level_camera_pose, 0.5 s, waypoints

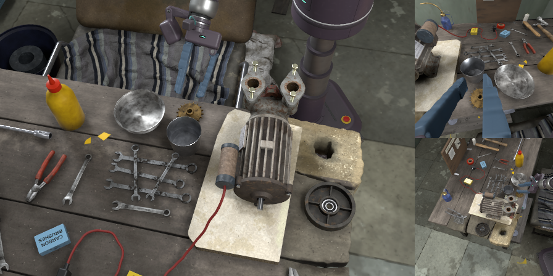R -122 1085 809, -29 59 -76, -95 -13 27, 46. Camera 1656, -4 86 51, 100 4 0
R470771452471559424405487527046

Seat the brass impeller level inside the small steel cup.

R469790452471558424404489528046
